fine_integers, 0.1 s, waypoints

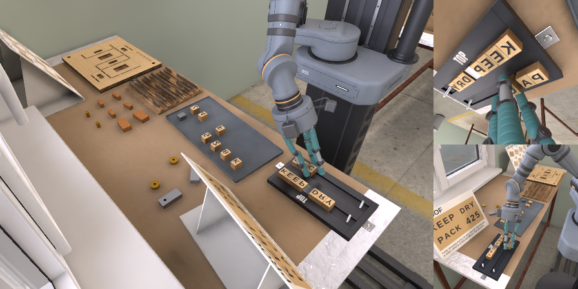R 385 188 843, -11 46 -88, -5 -89 -45, 31. Base. Camera 948 442 1474, -48 -55 -69, -74 68 -3
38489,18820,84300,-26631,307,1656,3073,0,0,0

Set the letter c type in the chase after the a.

38189,18585,83910,-26655,-83,0,2581,3,79,1
